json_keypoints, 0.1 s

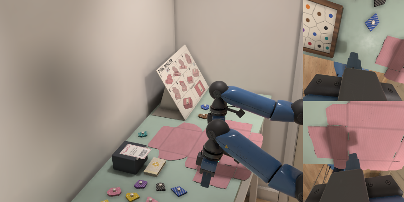R 514 -148 112, -4 -1 -100, 31 -95 -1, 0. L 459 142 114, 17 3 -99, 18 -98 0, 0. Base. Camera 83 1096 964, 46 -76 -45, -87 -49 -6
{"right": {"points": [518.3, -146.9, 231.8, 510.7, -138.1, 111.9, 516.8, -157.1, 111.8]}, "left": {"points": [439.2, 138.5, 232.3, 461.3, 132.3, 114.0, 457.7, 152.0, 114.0]}, "base": [0.0, 0.0, 0.000]}

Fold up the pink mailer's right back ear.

{"right": {"points": [518.4, -146.9, 232.0, 510.7, -138.0, 112.1, 517.0, -157.2, 112.0]}, "left": {"points": [439.0, 138.5, 232.4, 461.2, 132.1, 114.2, 457.6, 152.1, 114.2]}, "base": [4.8, -7.5, -0.004]}
